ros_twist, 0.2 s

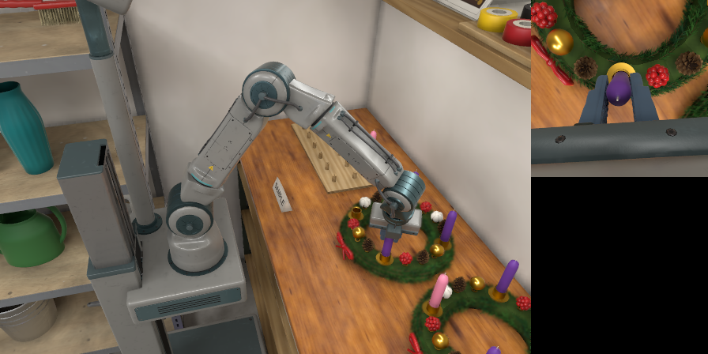R 544 -148 132, 17 30 -94, 87 -49 0, 21. Base. Camera 84 -814 909, 16 78 -61, 97 -22 -2

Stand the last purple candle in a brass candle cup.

twist: {linear: {x: 0.003, y: 0.000, z: -0.004}, angular: {x: 0.00, y: 0.00, z: 0.00}}
gripper: {position: 0.019}
cmd_vel: {linear: {x: 0.000, y: 0.000}, angular: {z: 0.00}}
